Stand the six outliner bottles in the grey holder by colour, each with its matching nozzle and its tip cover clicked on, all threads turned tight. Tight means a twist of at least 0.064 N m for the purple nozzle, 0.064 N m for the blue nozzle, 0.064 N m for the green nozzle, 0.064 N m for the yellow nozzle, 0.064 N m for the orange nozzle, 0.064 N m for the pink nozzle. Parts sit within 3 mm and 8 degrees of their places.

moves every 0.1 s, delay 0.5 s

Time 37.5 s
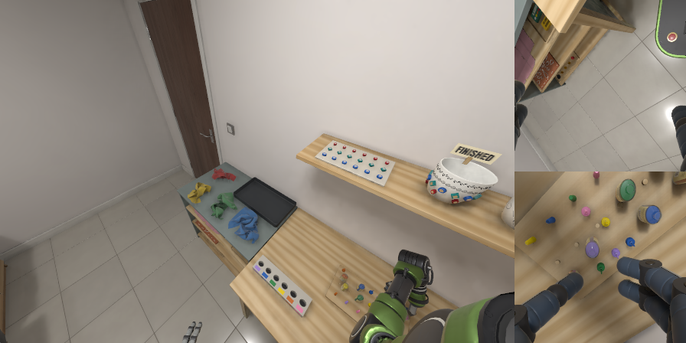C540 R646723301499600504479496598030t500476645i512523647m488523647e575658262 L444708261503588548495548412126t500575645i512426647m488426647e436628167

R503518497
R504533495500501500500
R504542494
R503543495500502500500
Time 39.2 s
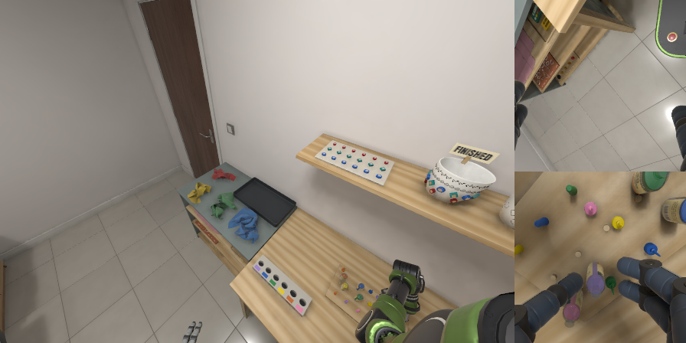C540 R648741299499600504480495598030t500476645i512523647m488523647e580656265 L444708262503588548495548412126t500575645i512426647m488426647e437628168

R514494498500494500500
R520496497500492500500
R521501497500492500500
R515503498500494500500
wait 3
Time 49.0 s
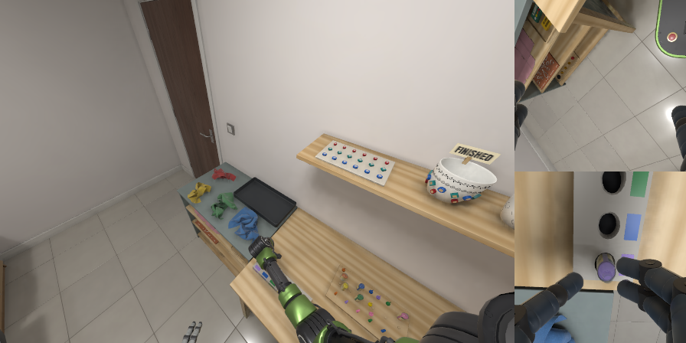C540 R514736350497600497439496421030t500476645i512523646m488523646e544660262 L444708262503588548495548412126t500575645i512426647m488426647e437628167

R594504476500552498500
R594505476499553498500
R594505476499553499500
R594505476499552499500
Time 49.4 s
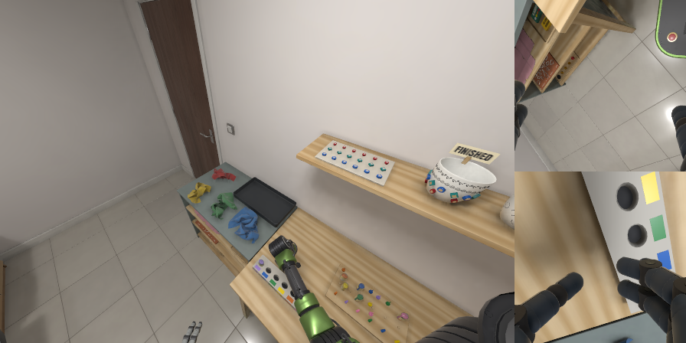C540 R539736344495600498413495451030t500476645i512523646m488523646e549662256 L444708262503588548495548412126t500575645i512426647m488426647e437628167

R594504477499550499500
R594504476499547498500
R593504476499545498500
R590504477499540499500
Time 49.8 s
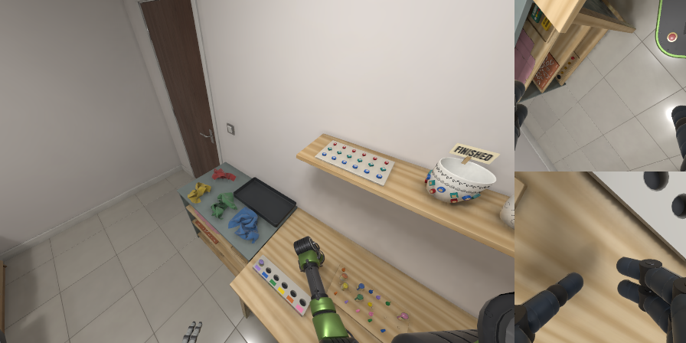C540 R571737336495600501401495511030t500476645i512523646m488523646e554662254 L444708262503588548495548412126t500575645i512426647m488426647e437628168

R584504479499535499500
R569506482499526499500
R552507486499518499500
R531505491
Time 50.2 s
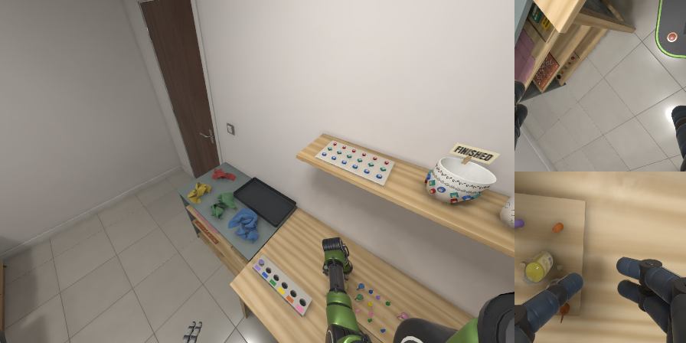C540 R600739329495600503421495560030t500476645i512523646m488523646e560660261 L444708262503588548495548412126t500575645i512426647m488426647e437628167

R516502495
hold
hold
hold
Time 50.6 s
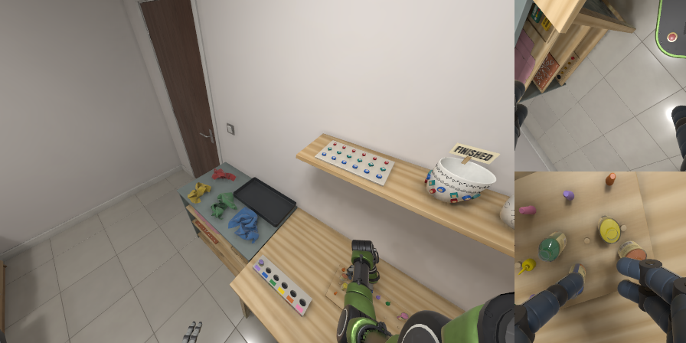C540 R625740323497600504447495585030t500476645i512523646m488523646e571657269 L444708262503588548495548412126t500575645i512426647m488426647e437628167

hold
hold
hold
R499500500
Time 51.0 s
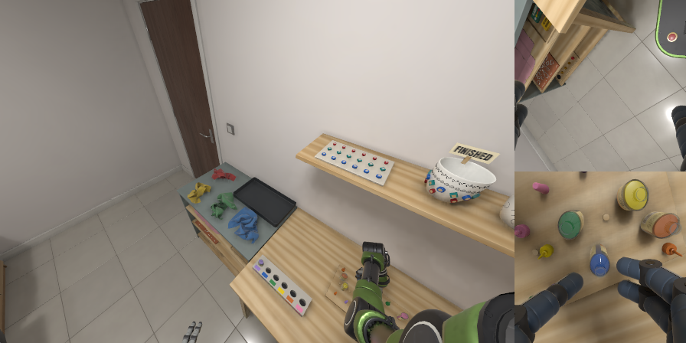C540 R631741321497600503452496588030t500476645i512523646m488523646e574656271 L444708262503588548495548412126t500575645i512426647m488426647e437628167

R498500500
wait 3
R500507499501501500500
R500516499501502500500
R501522499
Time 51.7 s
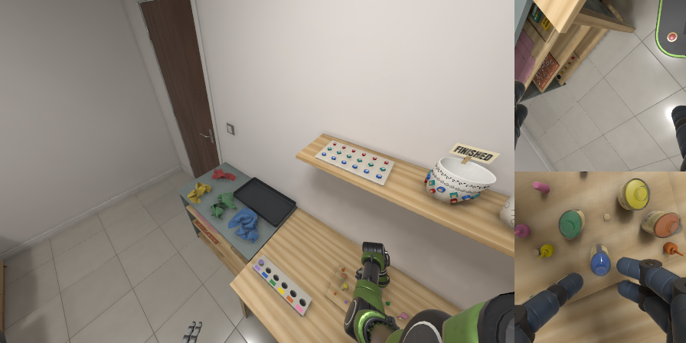C540 R631742321498600503452496588030t500476645i512523646m488523646e574656271 L444708262503588548495548412126t500575645i512426647m488426647e437628167

R501523500
R500519500500501499500
R499515499
hold
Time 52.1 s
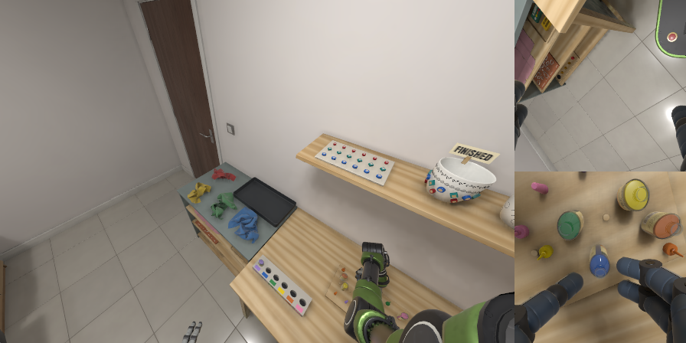C540 R631743321498600504453496588030t500476645i512523646m488523646e574656271 L444708262503588548495548412126t500575645i512426647m488426647e437628167

hold
hold
hold
R500500499t500503500i500497500m500496500
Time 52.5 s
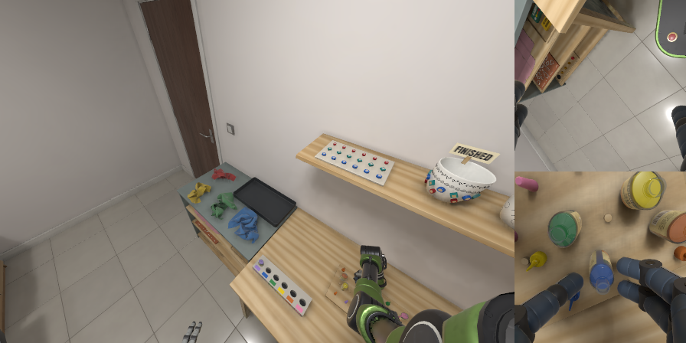C540 R631750321498600504454496589030t500476645i512523646m488523646e577654275 L444708262503588548495548412126t500575645i512426647m488426647e437628167

R500501500t500504500i500496500
R500501500t500504500m500496500
R500501500t500504500i500496500m500496500
Rt500504500i500496500m500496500
R499498499t500504500i500496500m500495500
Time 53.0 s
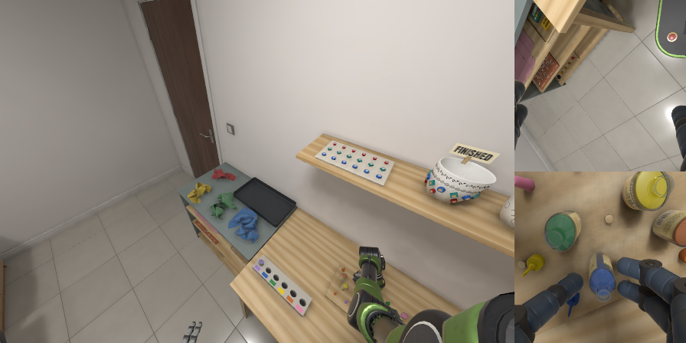C540 R631751321498600504454496589030t500476645i512523646m488523646e577653275 L444708262503588548495548412126t500575645i512426647m488426647e437628167

R499491499t500499500i500496500m500501500
R498482499t500503499i500499500m500498499
R494468500500502500500t500508497i500496498m500494498
R487456502500505500500t500513495i500493497m500490497
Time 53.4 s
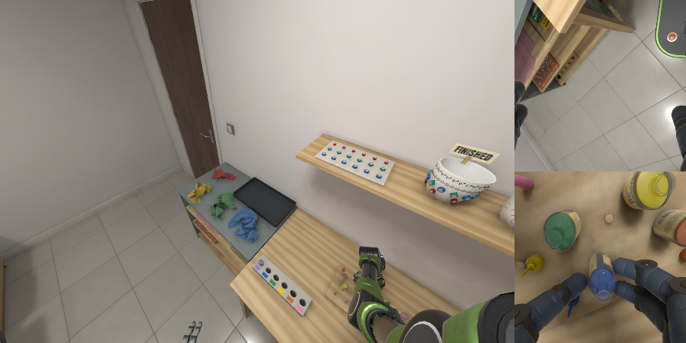C540 R631752321498600504454496589020t500481645i512518646m488518646e578653276 L444708262503588548495548412126t500575645i512426647m488426647e437628167

R468451505502510499500t500512495i500491497
R447453508504516498500t500512496i500491497m500490497
R427465510507521497500t500511496
R415480511509524497500
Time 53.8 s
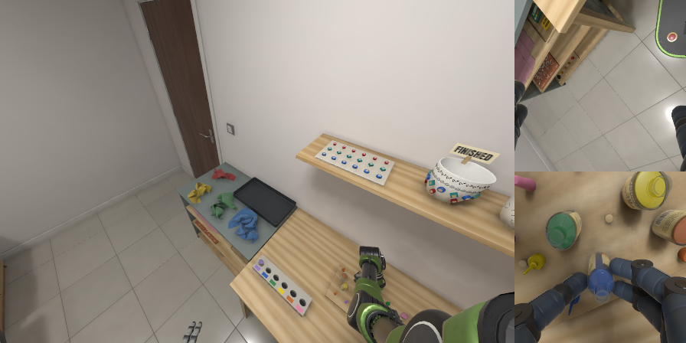C540 R631750321498600504454496589019t500481646i512517647m488517647e577654274 L444708262503588548495548412126t500575645i512426647m488426647e437628167

R410494512511526499500m500490496
R409504512512528501500
R409509513511529504500
R409512513509530507500
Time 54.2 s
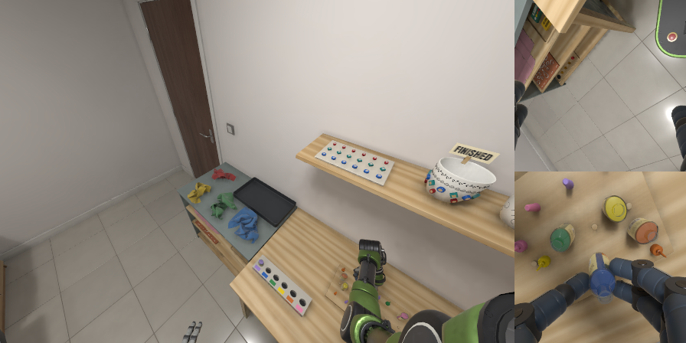C540 R621735323501600507465494593016t500484645i512517646m488517647e566659265 L444708262503588548495548412126t500575645i512426647m488426647e436628167

R409512514503530510500
R409513515498531511500
R409512516493530510500
R409512517491530509500
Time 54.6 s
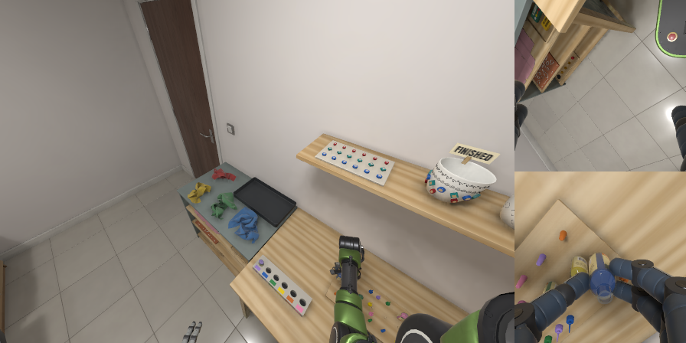C540 R597732327506599516488485598016t500484645i512516646m488516646e559661257 L444708262503588548495548412126t500575645i512426647m488426647e437628168

R408513516489528507500
R409513516489527505500
R412513515491524503500
R418512513494521502500
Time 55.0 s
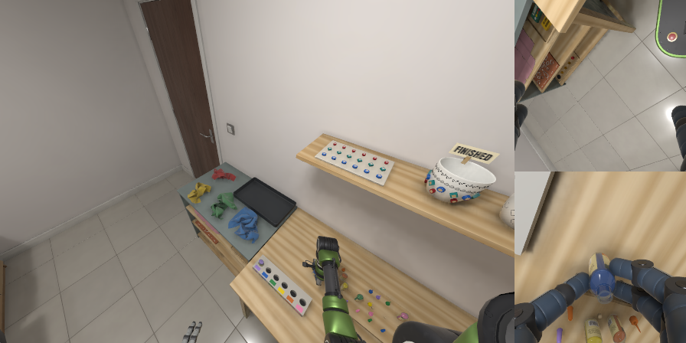C540 R569736333505598520521479596016t500484645i512516646m488516646e555662255 L444708262503588548495548412126t500575645i512426647m488426647e437628168

R433512510497515501500
R450510507499511501500
R470507504
hold
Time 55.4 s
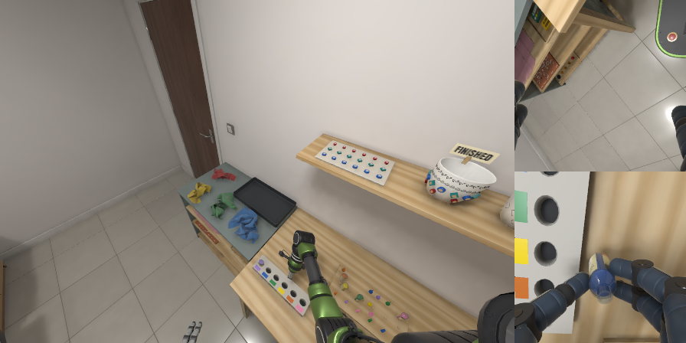C540 R541740338503600509550491586016t500484645i512516646m488516646e552660265 L444708262503588548495548412126t500575645i512426647m488426647e437628167

R494502500
hold
hold
R500499499
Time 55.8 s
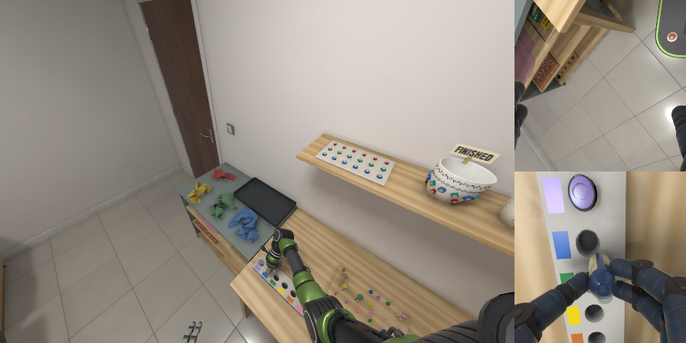C540 R519744342504600503566495575016t500484645i512516646m488516646e546657274 L444708262503588548495548412126t500575645i512426647m488426647e437628167

hold
hold
R501505499500495500500
R501512499500491500500
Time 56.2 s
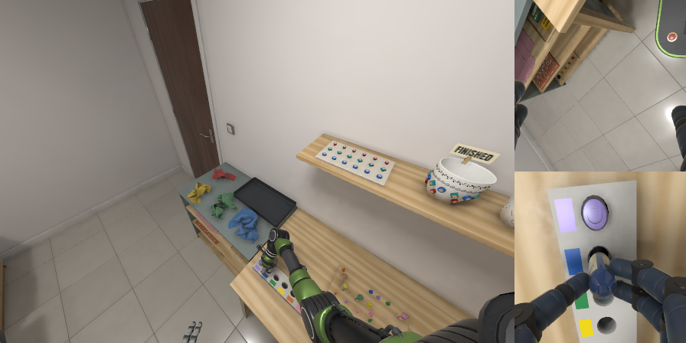C540 R514745342503600503568495573016t500484645i512516646m488516646e544656276 L444708262503588548495548412126t500575645i512426647m488426647e437628167

R500516499500490500500
R500518499500492500500
R500515499
R500513499
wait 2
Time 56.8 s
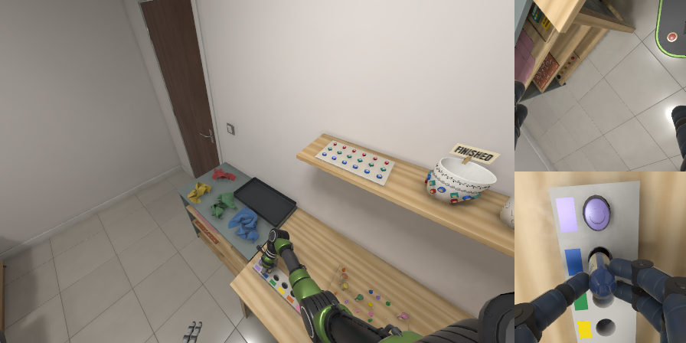C540 R514747342503600503564496577016t500484645i512516646m488516646e544655278 L444708262503588548495548412126t500575645i512426647m488426647e437628167

R501501499
hold
hold
Rt500505498i500495498m500495498
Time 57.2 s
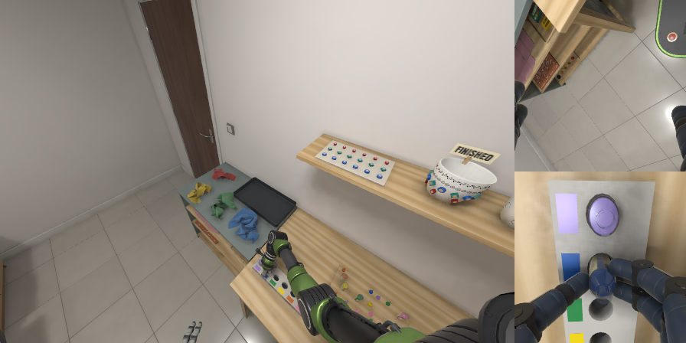C540 R514751342503600503560496580016t500484645i512516646m488517646e543654281 L444708262503588548495548412126t500575645i512426647m488426647e437628167

R500500499t500501500i500500501m500500501
Rt500499500i500502500m500502500
R501497499t500497500i500503500m500503500
R505488498t500496500i500504500m500503500
R512478496500499500500i500503500m500503500
R530474491500496500500t500497500i500503500m500503500
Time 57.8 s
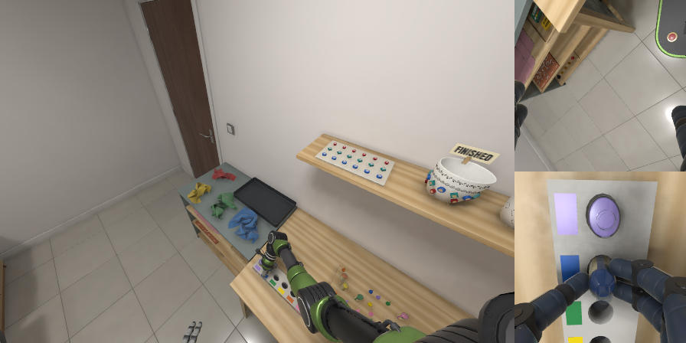C540 R514752342503600504559495580018t500483645i512517646m488517647e543654282 L444708262503588548495548412126t500575645i512426647m488426647e437628167

R550476484500493500500
R568482479500489500500t500498500
R578488476500487500500m500501500
R584492474502485500500i500501500
R586494473505483499500
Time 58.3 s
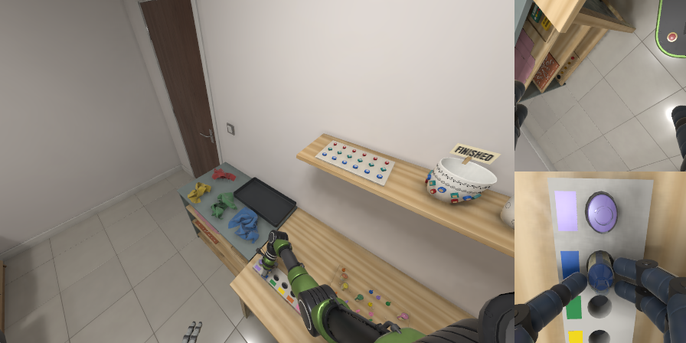C540 R516748342503600503559496581025t500479645i512521646m488521646e545656277 L444708261503588548495548412126t500575645i512426647m488426647e437628167

R586495472507482497500
R586495472508481495500
R586494472506480494500
R586494472503480494500
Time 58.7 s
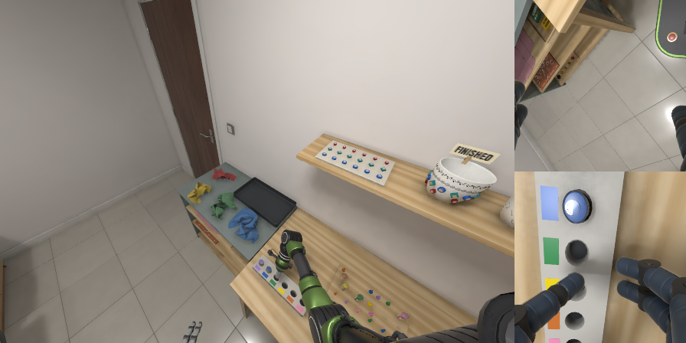C540 R536743336501600504549496587029t500477645i512522646m488522646e552660266 L444708262503588548495548412126t500575645i512426647m488426647e437628167

R586494473499480495500
R586495474495481496500
R587496475492482499500
R587497475491483500500
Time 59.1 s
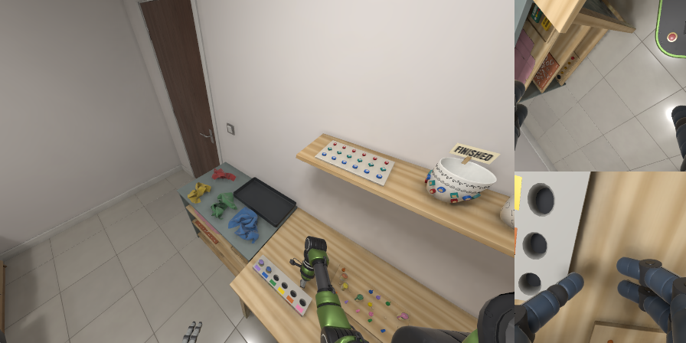C540 R560741329501599511534489593029t500477645i512523646m488523646e554662257 L444708262503588548495548412126t500575645i512426647m488426647e437628167

R583499476492484501500
R576502477494487501500
R561506481496490500500
R545509486498493499500
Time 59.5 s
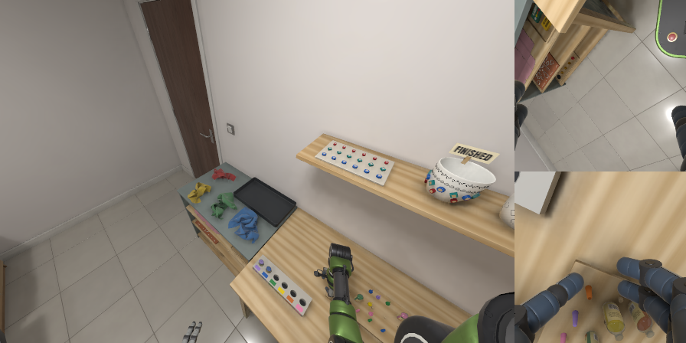C540 R590739320503599513511487599030t500477645i512523646m488523646e558662254 L444708262503588548495548412126t500575645i512426647m488426647e437628168

R526508491
hold
R504501498
hold
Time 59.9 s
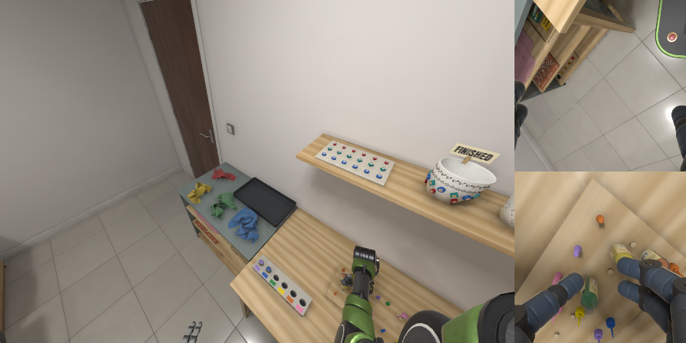C540 R613739313499600506496494600030t500476645i512523646m488523646e564660259 L444708262503588548495548412126t500575645i512426647m488426647e437628167

hold
hold
hold
R500508501
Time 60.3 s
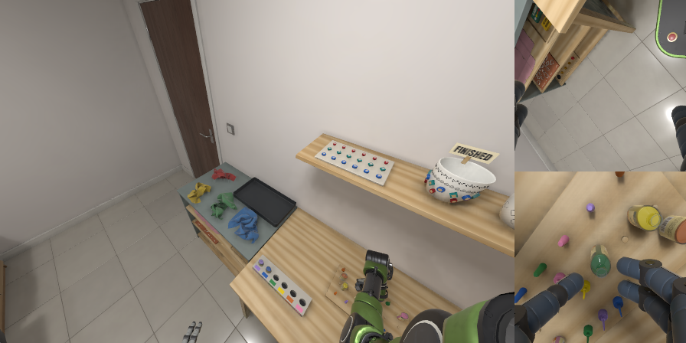C540 R624742310499600504490496599030t500476645i512523646m488523646e569659262 L444708262503588548495548412126t500575645i512426647m488426647e437628167

R500517501500499500500
R500523501
R500523500
R500520500
R500515500
R499509500
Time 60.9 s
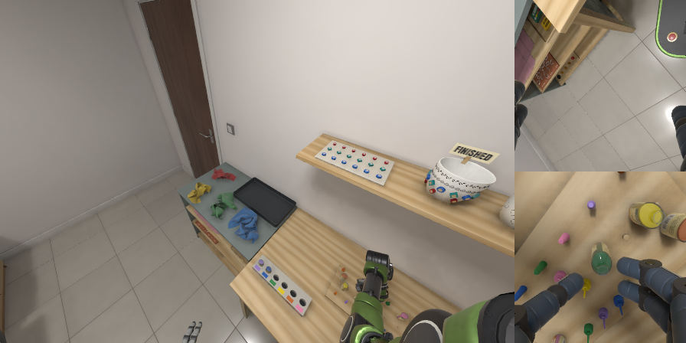C540 R624743310500600504490496599030t500476645i512523646m488523646e570659263 L444708262503588548495548412126t500575645i512426647m488426647e437628168

hold
R499501499
hold
hold
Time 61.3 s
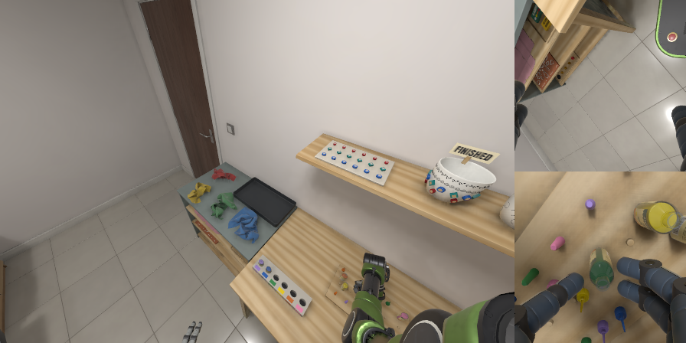C540 R624749310499600504489496599030t500476645i512523646m488523646e571658265 L444708262503588548495548412126t500575645i512426647m488426647e437628167

hold
R500500500t500503500i500496500m500496500
R500501500m500495500
Rt500504500i500496500
R499501500t500503500i500496500m500495500
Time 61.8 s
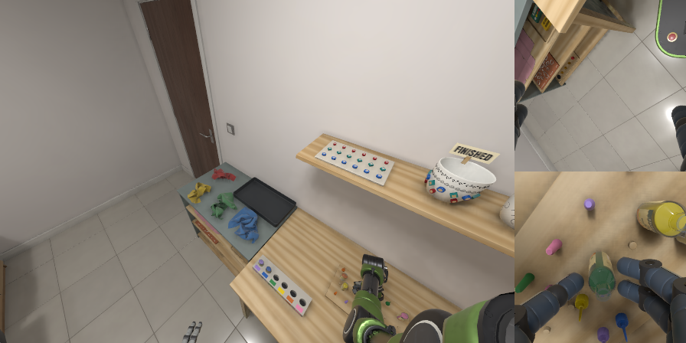C540 R624752310499600504489496599030t500476645i512523646m488523646e572658266 L444708262503588548495548412126t500575645i512426647m488426647e437628167

Rt500503500i500496500m500495500
R499498499t500503501i500496500m500495500
R499492499t500499500i500500501m500499500
R499484499t500504499i500497499m500497499
R496471500500501500500t500509496i500493497m500494497
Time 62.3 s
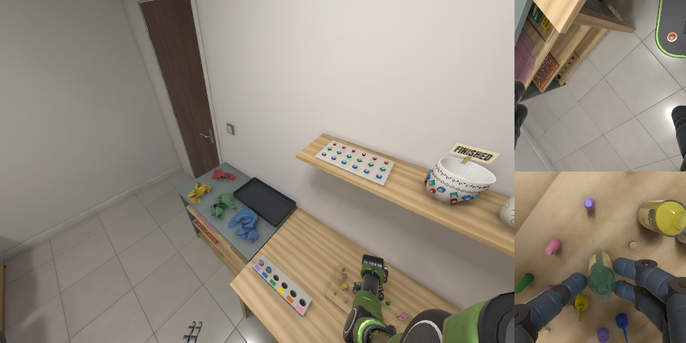C540 R624752310499600504489496599020t500481645i512518646m488517647e572657266 L444708262503588548495548412126t500575645i512426647m488426647e437628167

R489461502500503500500t500513495i500490496m500491496
R470459506502508499500
R448466511504512498500m500491497
R428480514507516497500
R417493516510519497500
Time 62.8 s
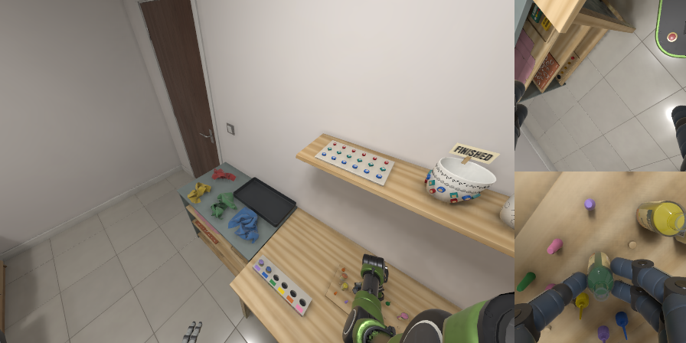C540 R624750310500600504489496599019t500481645i512517647m488516647e571658266 L444708262503588548495548412126t500575645i512426647m488426647e437628167

R412502517510522499500
R410505517509524502500
R411507518505525505500
R411508519501525507500
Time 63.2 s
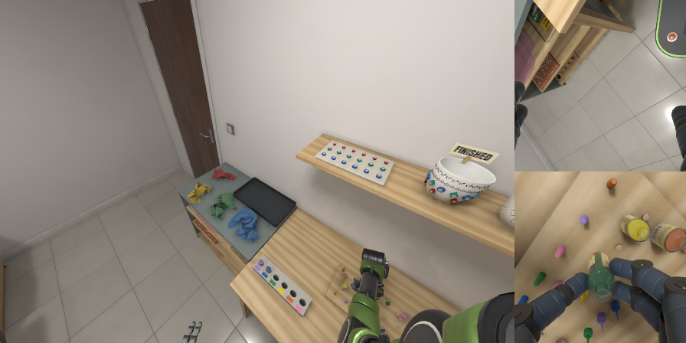C540 R617739312501600506496494600016t500483644i512516646m488515646e565660260 L444708262503588548495548412126t500575645i512426647m488426647e436628167

R411508520497525508500
R410508521493524507500
R410508521491524506500
R410508520491522504500
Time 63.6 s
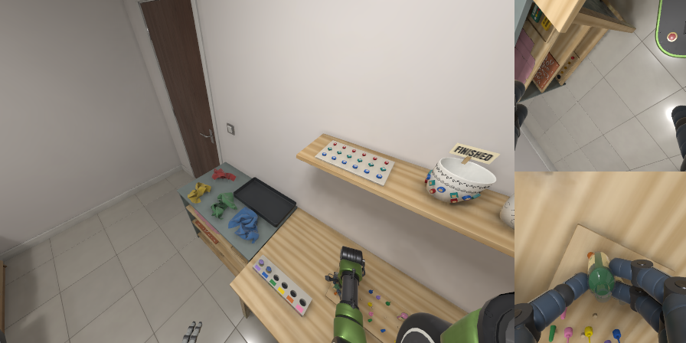C540 R592738318507599515517484597016t500483644i512516646m488515646e556662250 L444708262503588548495548412126t500575645i512426647m488426647e437628168

R414508518493520503500
R420508517496517503500
R435508513498513502500
R451508509500509502500
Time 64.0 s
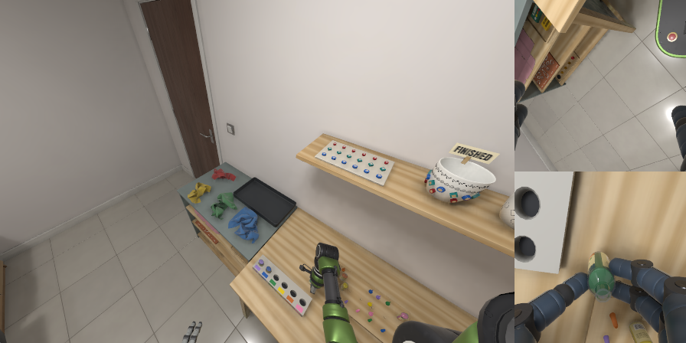C540 R564740324505599513543486589016t500483644i512516646m488515646e554662251 L444708262503588548495548412126t500575645i512426647m488426647e437628168

R470506505
hold
R494501501500501501500
hold
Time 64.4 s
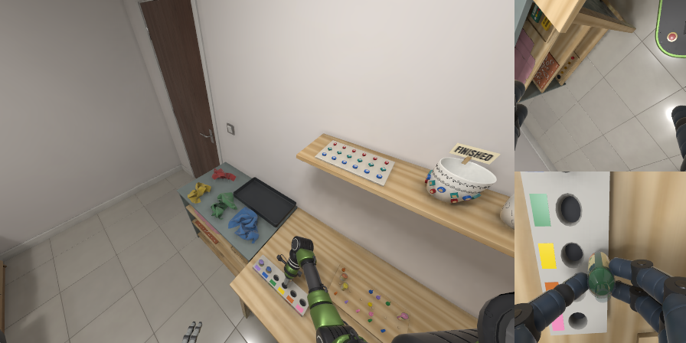C540 R537743331504600504562494578016t500483644i512516646m488515646e552661260 L444708262503588548495548412126t500575645i512426647m488426647e437628167

hold
hold
R500506499
R501512499
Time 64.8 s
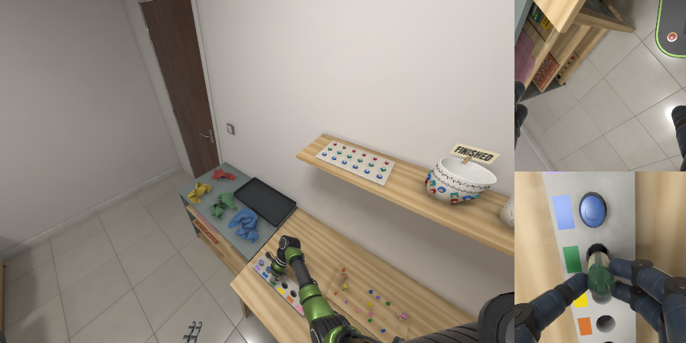C540 R525745333503600503568495573016t500483644i512516646m488515646e549660264 L444708262503588548495548412126t500575645i512426647m488426647e437628167

R501516498
R501517499
R501515499
R500513499
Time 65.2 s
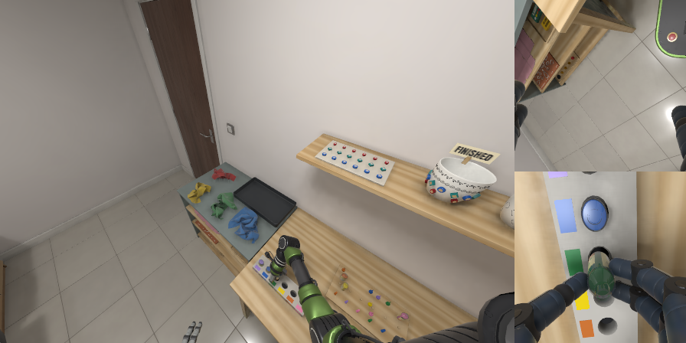C540 R524745333503600503568496573016t500483644i512516646m488515646e549660265 L444708262503588548495548412126t500575645i512426647m488426647e437628167

R500508499
hold
hold
hold
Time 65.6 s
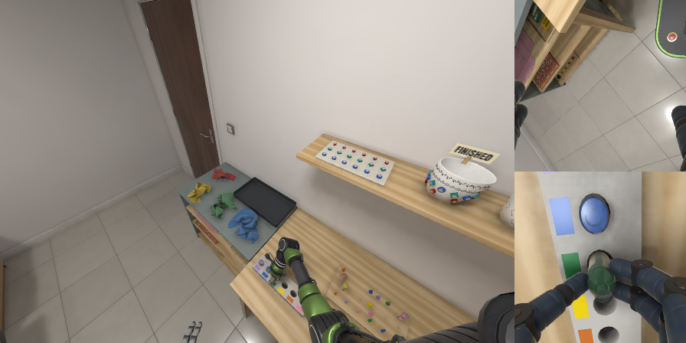C540 R525751333503600503568496573016t500483644i512516646m488515646e549659267 L444708262503588548495548412126t500575645i512426647m488426647e437628167

R500500499t500508497i500493498m500493497
Rt500503499i500498499m500497499
R500499499t500499500i500501500m500501500
R500496499t500498500i500502500m500502500
R501485499t500497500i500503500m500503500
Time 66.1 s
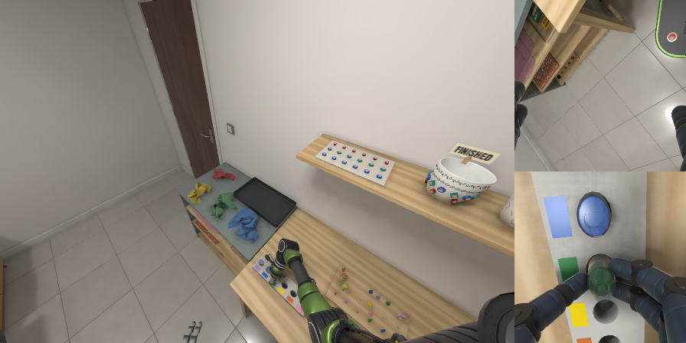C540 R525752333503600503568496573016t500483644i512516646m488515646e549659268 L444708262503588548495548412126t500575645i512426647m488426647e437628167

R505472499500502500500t500496500i500503500m500503500
R518458498500510500500i500503500m500503500
R535451496500520500500m500504500
R557462493500531500500i500502500
R575478490500540500500t500499501m500503500
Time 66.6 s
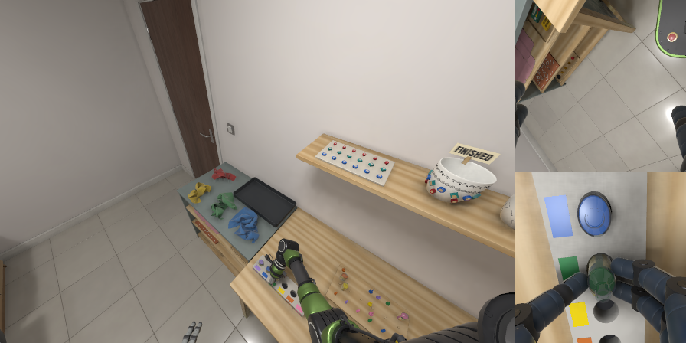C540 R525752333503600503568496573019t500481645i512518646m488517646e549659267 L444708262503588548495548412126t500575645i512426647m488426647e437628167

R587494489500548500500
R592502489500553500500
R594505489500555499500
R595506489500556499500
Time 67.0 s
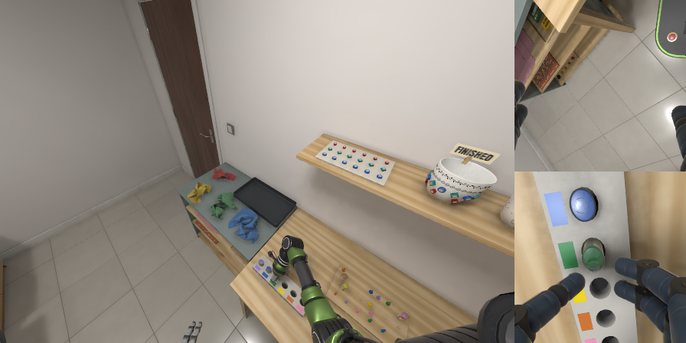C540 R531740332503600503577496564027t500477645i512521646m488521646e552661258 L444708262503588548495548412126t500575645i512426647m488426647e437628167

R595507488499556499500
R595507488500554499500
R592507488500549499500
R586508489500542499500
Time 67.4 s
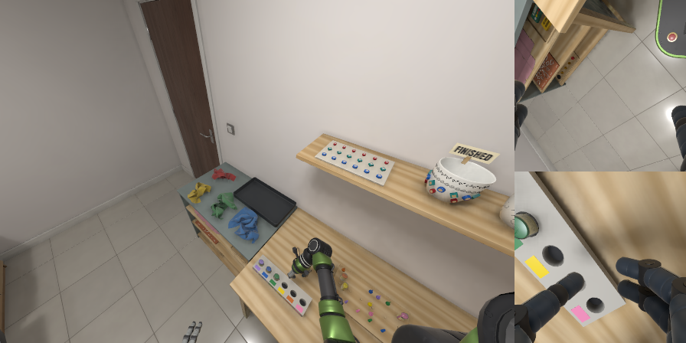C540 R553737330503600501597497526029t500476645i512522646m488523646e554662251 L444708262503588548495548412126t500575645i512426647m488426647e437628168

R570508491500531499500
R554508493500520498500
R533506495499511498500
hold
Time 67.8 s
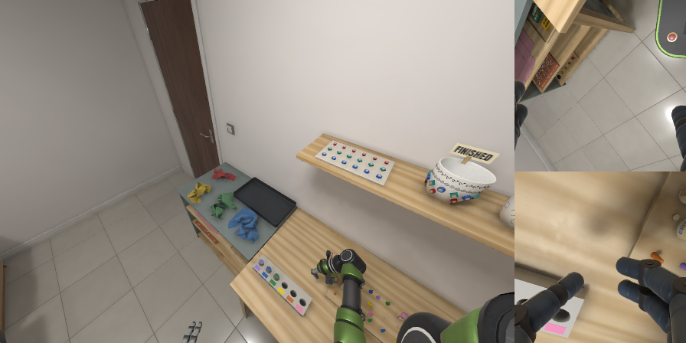C540 R587739326503600498592497460029t500476646i512523646m488523646e557662250 L444708262503588548495548412126t500575645i512426647m488426647e437628168

hold
hold
hold
hold
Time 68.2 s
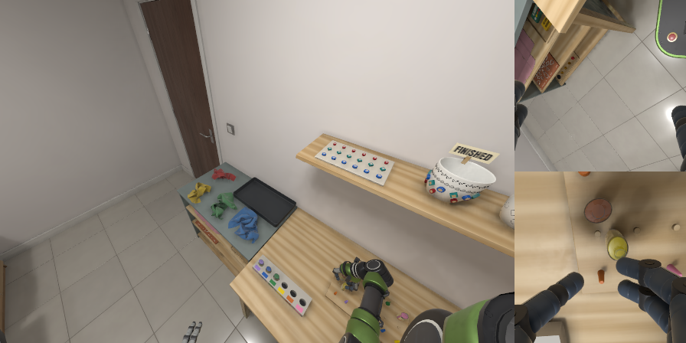C540 R606741323502600498575497434029t500476646i512523646m488523646e561662253 L444708262503588548495548412126t500575645i512426647m488426647e437628168

R500508501500497500500
R499516501501495500500
R499522502501494500500
R499523501
